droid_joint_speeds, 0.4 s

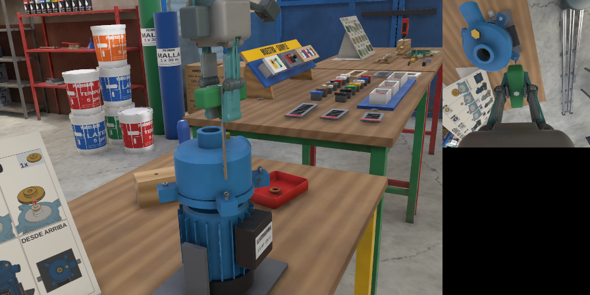R joints -17 105 158 158 2 -105 -56, 765 222 330, -2 2 -100, -96 28 3, 20. Torso joints 613. Base. Camera 490 680 451, 50 -81 -31, -86 -51 -5

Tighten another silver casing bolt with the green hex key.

[0.00, 0.00, 0.000, 0.000, 0.00, 0.00, -0.19, 0.88, 0.000, 0.000, 0.000, 0.000]
